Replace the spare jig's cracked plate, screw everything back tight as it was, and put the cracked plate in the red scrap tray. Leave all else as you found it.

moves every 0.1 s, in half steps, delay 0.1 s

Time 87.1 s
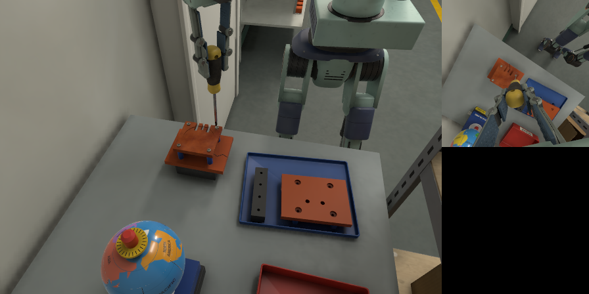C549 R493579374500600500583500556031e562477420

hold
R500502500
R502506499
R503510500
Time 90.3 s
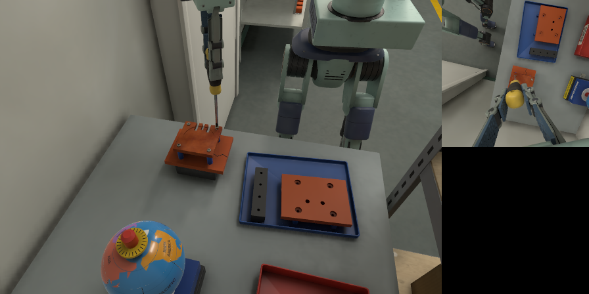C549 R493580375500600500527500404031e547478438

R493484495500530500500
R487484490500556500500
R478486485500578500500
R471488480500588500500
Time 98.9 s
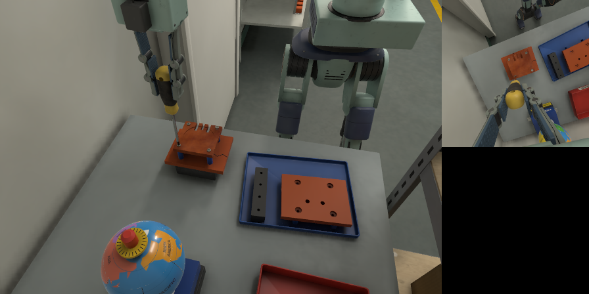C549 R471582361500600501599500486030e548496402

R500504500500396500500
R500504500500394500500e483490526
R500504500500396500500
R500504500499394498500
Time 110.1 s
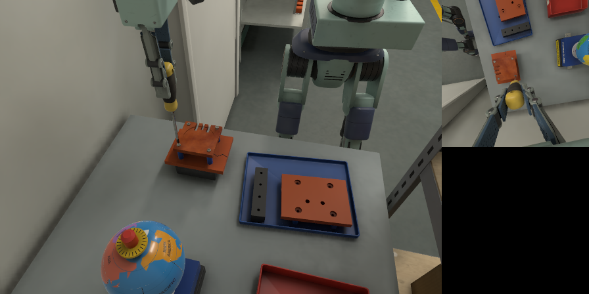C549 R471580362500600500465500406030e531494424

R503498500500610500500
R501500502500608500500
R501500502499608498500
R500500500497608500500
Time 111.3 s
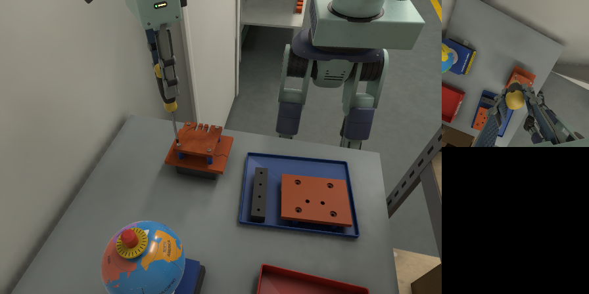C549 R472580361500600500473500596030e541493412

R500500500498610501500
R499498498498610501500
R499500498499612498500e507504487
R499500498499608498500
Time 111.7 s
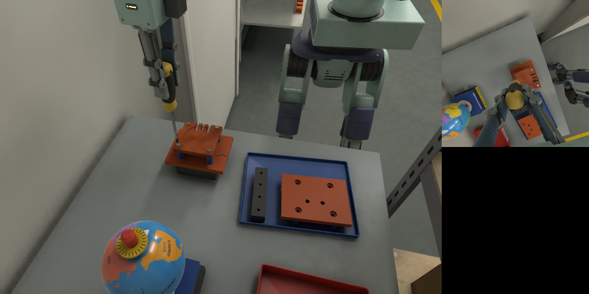C549 R471580361500600500554500584030e544494409

R500500500499608498500
R500500500500610500500
R500500500500610500500
R498500501498610501500
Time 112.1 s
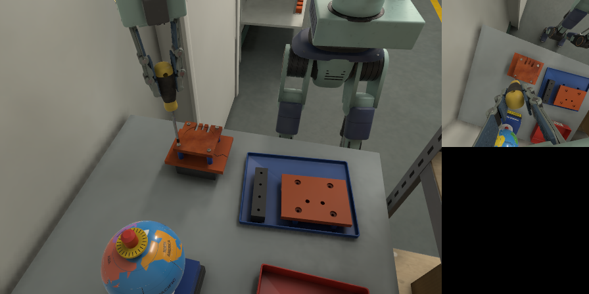C549 R471580361500600500599500516030e546495405

R498500501498608501500
R498500501500610500500
R500500500500610500500
R500500500500602500500
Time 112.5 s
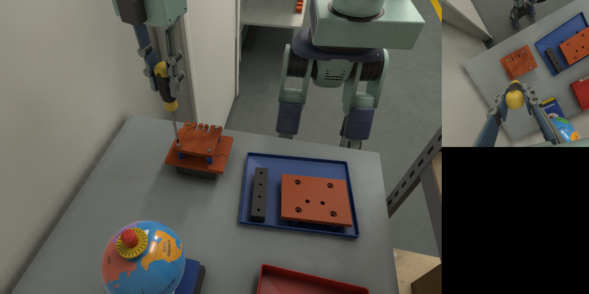C549 R471580361500600500578500437030e549497401

R501498502500562500500
R500500500500522500500
R498500501
hold
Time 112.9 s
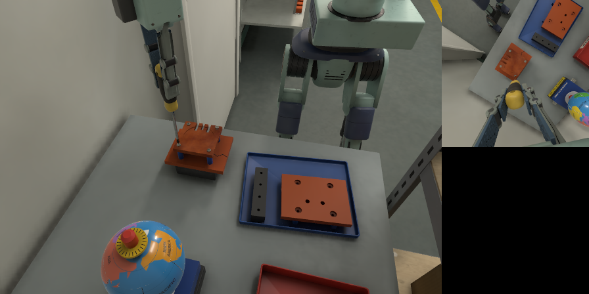C549 R471580361500600500557500418030e550497399

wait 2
R500502500
R500506500
R500510500
R500510500500494500500
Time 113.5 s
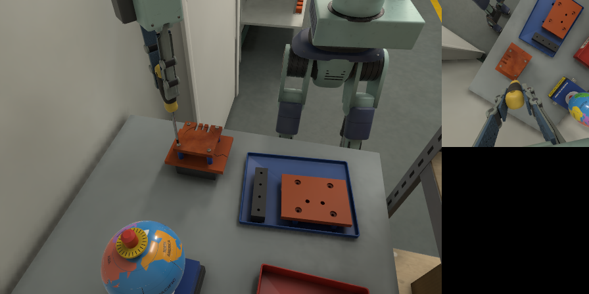C549 R471581362500600500558500418030e550498399

R500506500500456500500
R500504500500416500500
R500504500500398500500
R500504500502396499500
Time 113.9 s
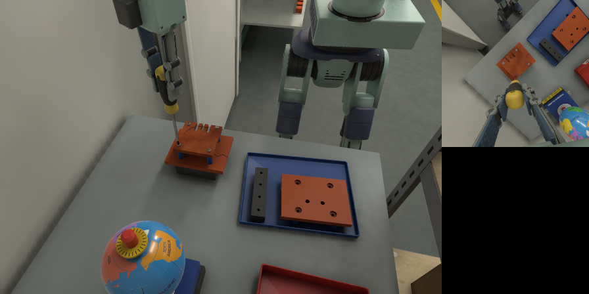C549 R471582361500600500586500449030e548496402

R500504500502396499500
R500504500500396500500
R501504502500394500500
R500504500501394502500
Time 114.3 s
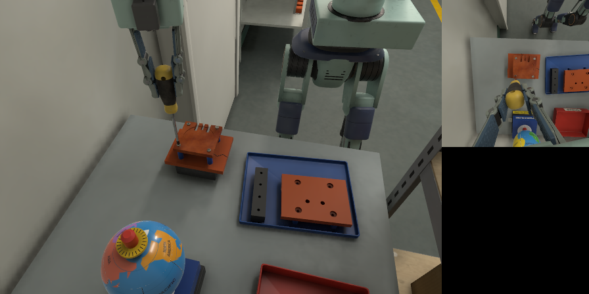C549 R471582361500600500597500525030e546495405

R500504500501394502500
R500504500501394502500
R498502501500394500500
R498502501500396500500
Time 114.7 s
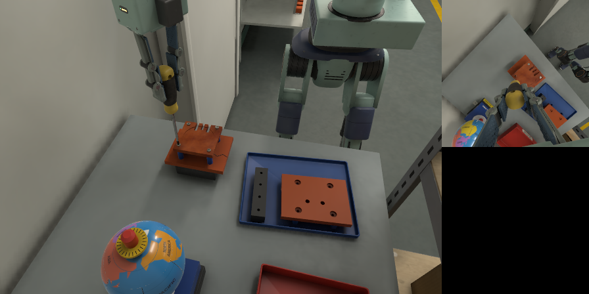C549 R472582361500600500549500587030e543494409

R500502500501396502500
R500502500501394502500
R498502501501396502500
R498502501500396500500e483498524
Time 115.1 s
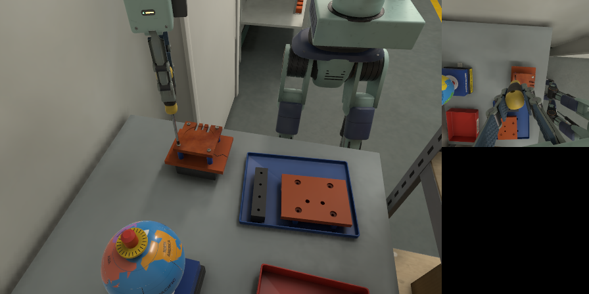C549 R472582362500600500472500596030e541493413

R498502501500396500500
R498502501500398500500
R498502501501396502500
R498502501501398502500
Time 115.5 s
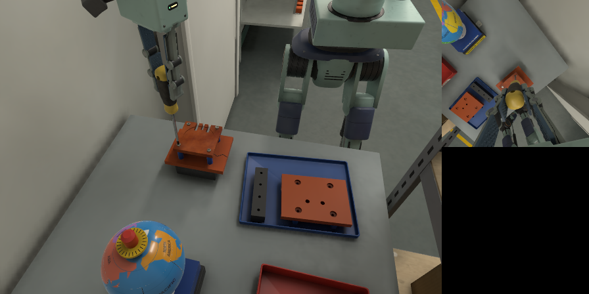C549 R472582362500600500412500548030e537493417

R498502501500394500500
R498502501500396500500
R498502501500396500500
R499502498501396502500
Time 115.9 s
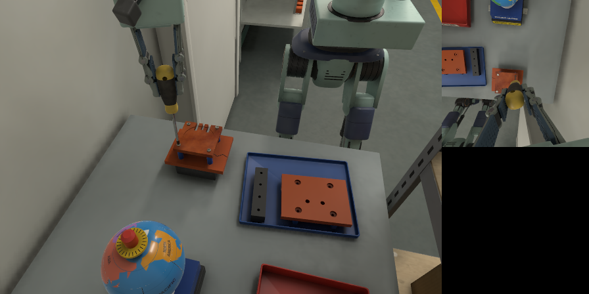C549 R472582362500600500405500470030e534493421

R499502498501396502500
R497502500500396500500
R498502501500396500500
R500502500500396500500
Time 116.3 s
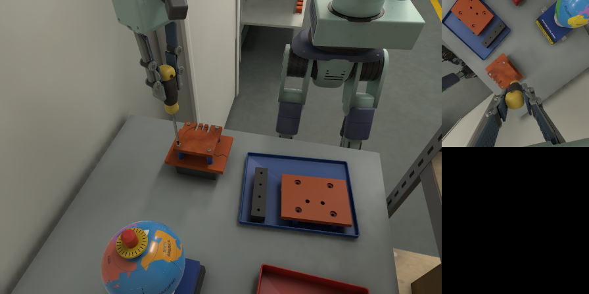C549 R471582362500600500455500411030e531494424

R500502500500398500500e479510519
R499504498500396500500
R500504500500394500500
R500502500500404500500
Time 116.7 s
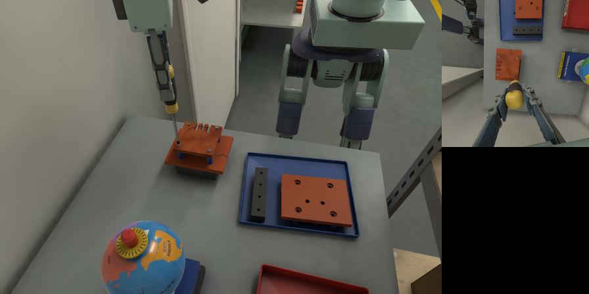C549 R471582362500600500531500405030e528496428

R500494500502448499500
R500488500502502499500
R500488500500554500500
R500494500498592501500
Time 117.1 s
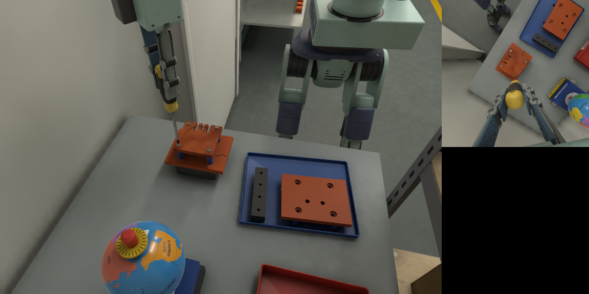C549 R471580362500600500552500415030e528496427

R500498500500606500500
R501500502500610500500
R501500502500608500500
R501500502497608500500
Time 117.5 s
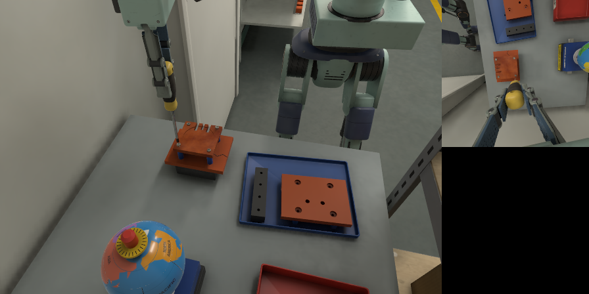C549 R471580362500600500474500403030e531494424

R502498499497608500500
R502498499500610500500
R502500499500610500500
R500500500499608498500
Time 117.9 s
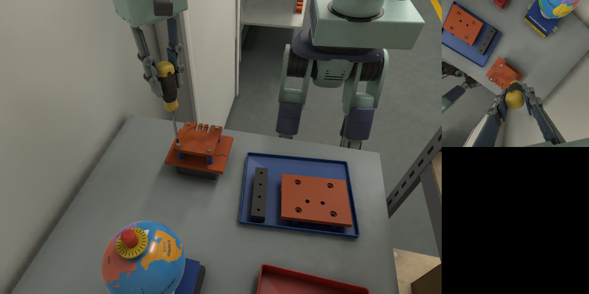C549 R471580362500600500411500454030e535493420

R500498500499610498500
R500498500500610500500
R502500499500608500500e511496489
R502500499500610500500
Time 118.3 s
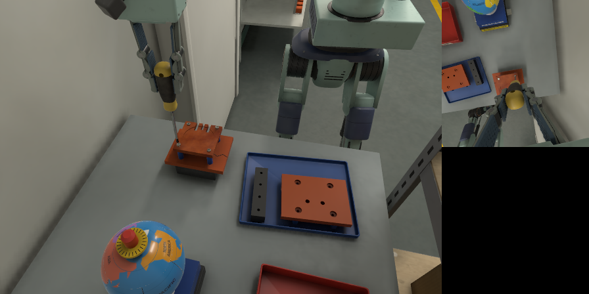C549 R472580362500600500407500536030e538492417

R500500500499608498500
R499500498497608500500
R500500500498610501500
R500500500500610500500
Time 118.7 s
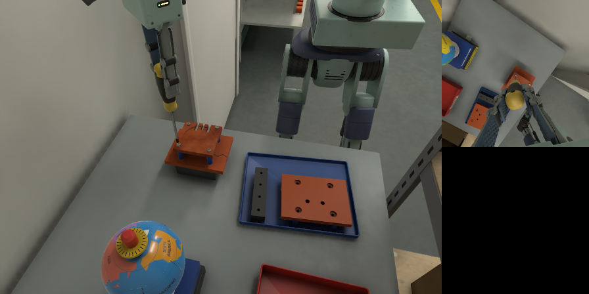C549 R471580362500600500463500593030e541492413

R499500498500610500500
R499500498500608500500
R500498500497610500500
R500500500497610500500
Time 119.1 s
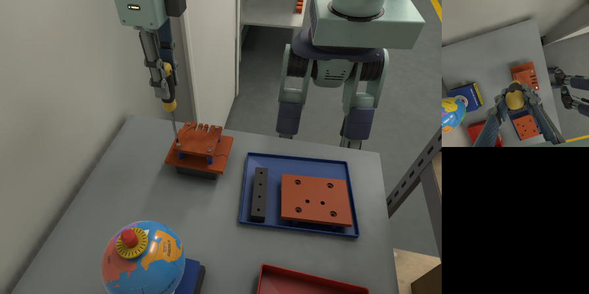C549 R471580361500600500544500590030e544493409

R500500500500610500500
R500500500500608500500
R500500500500610500500
R498500501500608500500
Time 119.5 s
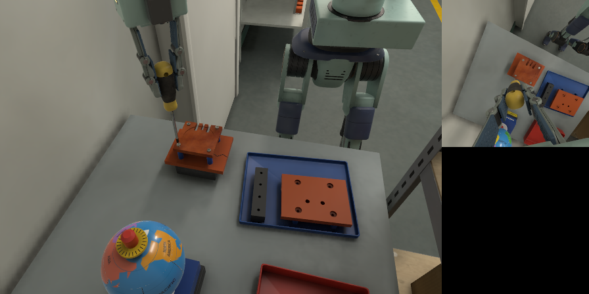C549 R471580361500600500597500526030e546494405

R497500500500608500500
R500500500500610500500
R501500502498610501500
R500500503498600501500
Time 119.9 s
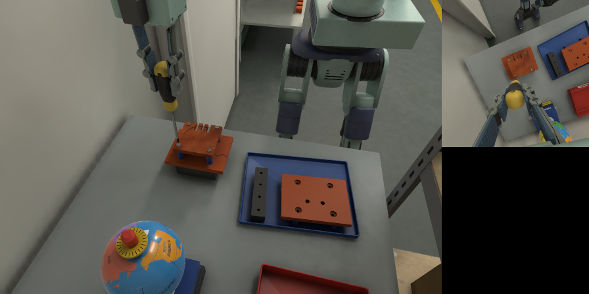C549 R471580361500600500584500445030e549496401

R498500501500562500500
hold
hold
hold
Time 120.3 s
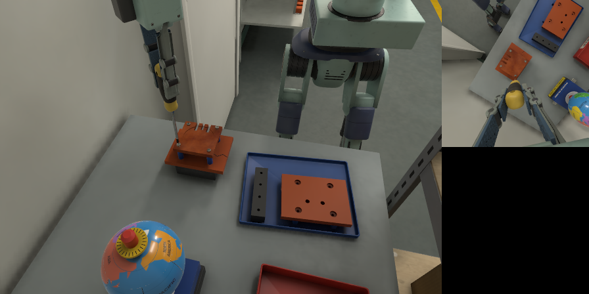C549 R471580362500600500558501418030e550497399

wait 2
R501502502499502498500
R501504502
R500508500500500500500
R502510499500492500500
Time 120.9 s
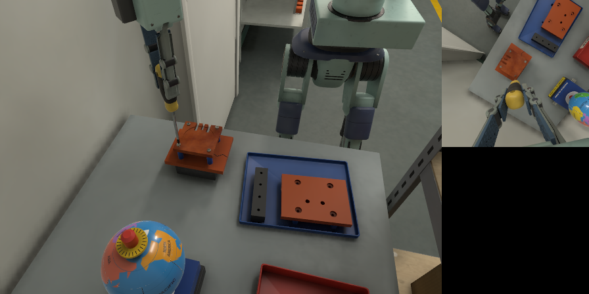C549 R471581362500600500557500418030e549497399

R502506499500454500500
R502502499500412500500
R499502498500394500500
R499502498502394499500
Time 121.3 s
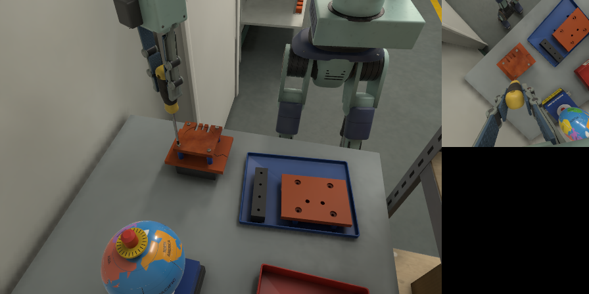C549 R471582361499600500587501451030e548496402

R499502498502392499500
R500502500500392500500
R501502502500394500500
R502502499500390500500e484492525
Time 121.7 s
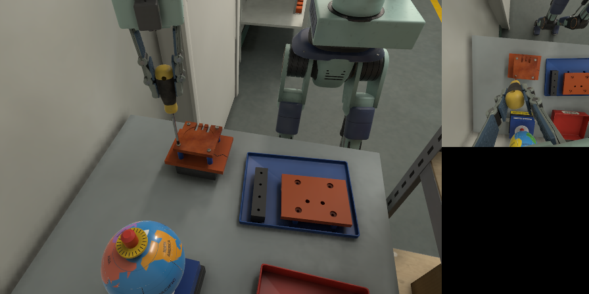C549 R471582361500600500595500531030e546495406

R502502499500392500500
R501502502500394500500
R501502502500392500500
R500502500502394499500
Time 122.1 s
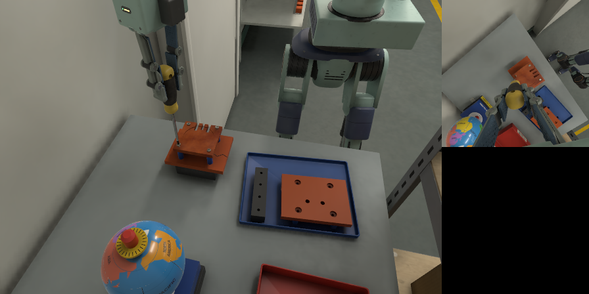C549 R472582361499600500542500591030e543493410

R500502500502390499500
R501502502500390500500
R501502504500390500500
R500502503502394499500
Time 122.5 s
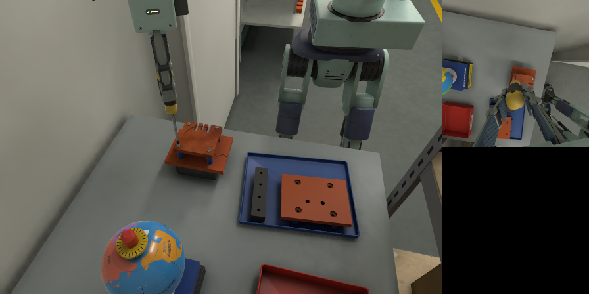C549 R472582362499600500461500592030e540492415

R500502503502394499500
R500502503502394499500
R498502504503392500500
R497502502503392500500
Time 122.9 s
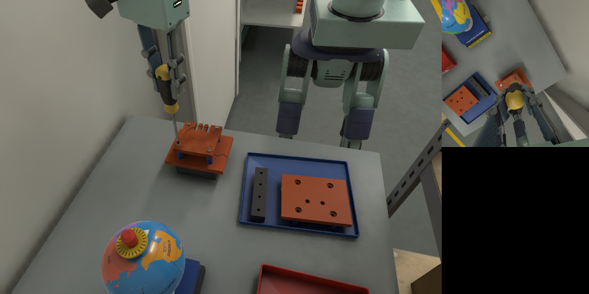C549 R472582362500600500406500533030e537492418

R497502502503394500500
R497502502503392500500
R496502501501394502500
R496502501501392502500e478508520
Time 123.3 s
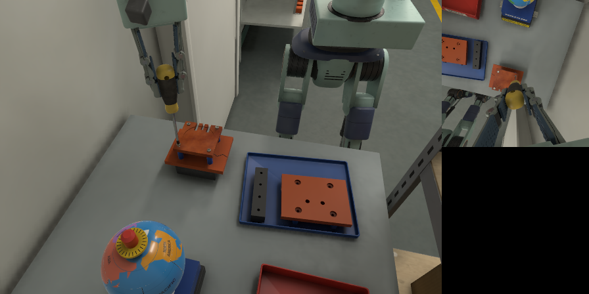C549 R472582362500600500411500453030e534493422

R497502500501392502500
R496502498501392502500
R496502498501392502500
R496502498501396502500
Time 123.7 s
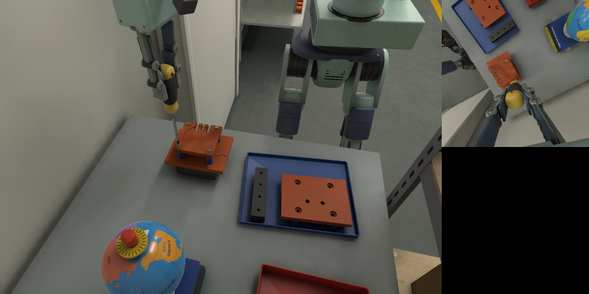C549 R471582362500600500474500403030e530495426

R497500500501422502500
R499498498501452502500
R499492498500474500500
R500486500500490500500
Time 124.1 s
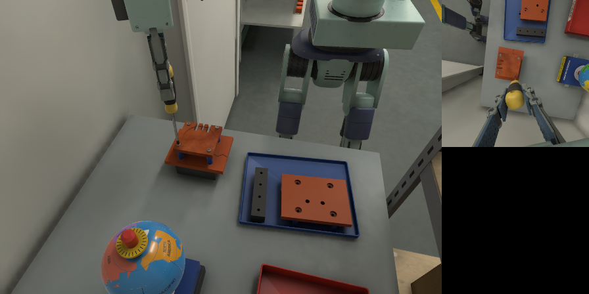C549 R471581362500600500525500403030e528496427

R501484502500510500500
R502484503500530500500
R504488512500556500500
R506490521500578500500
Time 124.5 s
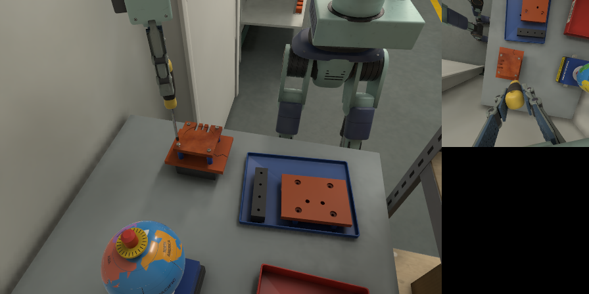C549 R471578362500600500512500401030e530494427

R507492525500588500500
R508494527500588500500
R510496528500588500500
R511498530499588498500
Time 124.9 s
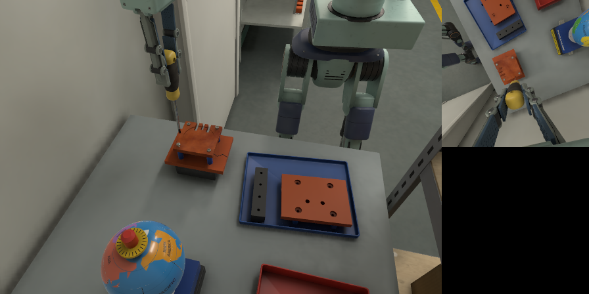C549 R473577368500600500448500415030e535489428

R510500528499588498500
R508502529500588500500
R510504528500588500500
R508506527500588500500
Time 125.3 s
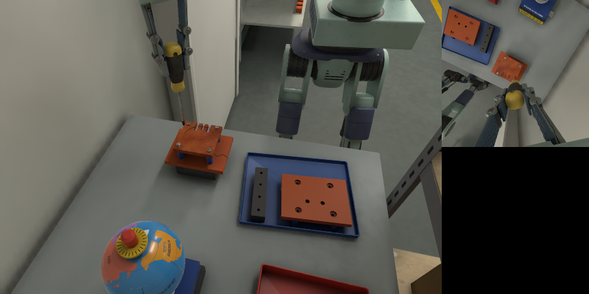C549 R475577375500600500406500466030e541484429

R506508523500584500500
R506510518499572498500
R503510510499550498500
R501512504502528499500
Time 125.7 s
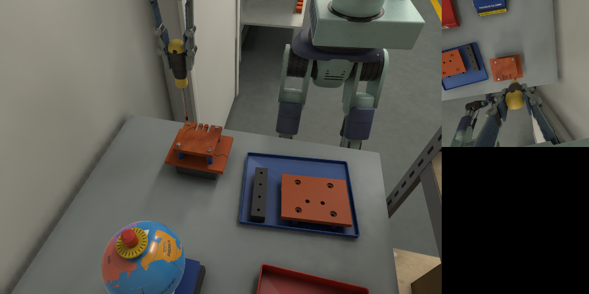C549 R476579379500600500403500525030e544482429

hold
R500502500500502500500
hold
hold
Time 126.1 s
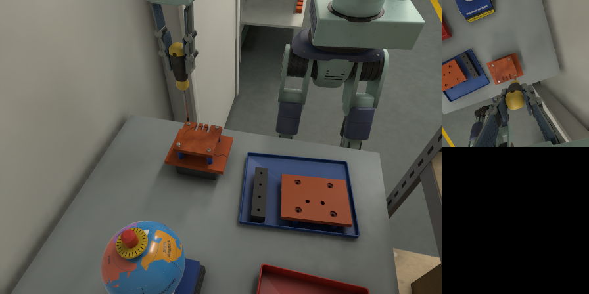C549 R476580380500600500405500532030e544482428

R500504497
R502508499
R502510499e494502505
R500510500500494500500
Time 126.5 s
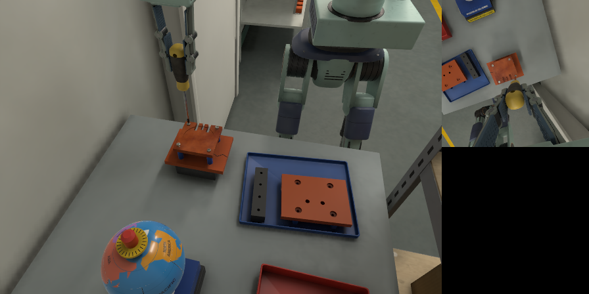C549 R476582379500600500405500532030e543483429

R498506501500462500500
R500502500500424500500
R500502500500410500500
R498502501500404500500
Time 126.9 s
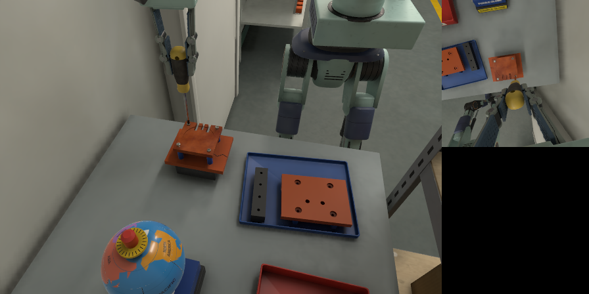C549 R476582379500600500400500494030e541483431

R498502501500406500500
R498502501500406500500
R500502500500404500500
R500502500500406500500
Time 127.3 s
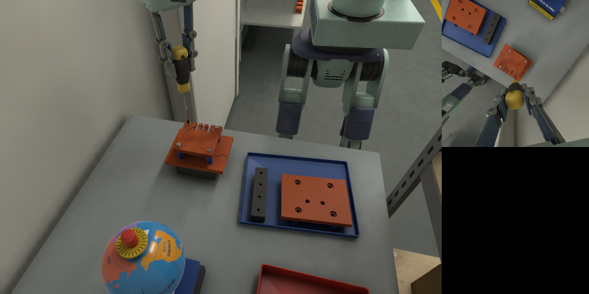C549 R476582380500600500429500430030e538484435

R500502500500408500500
R500502500500406500500
R499502498502404499500
R499502498502406499500
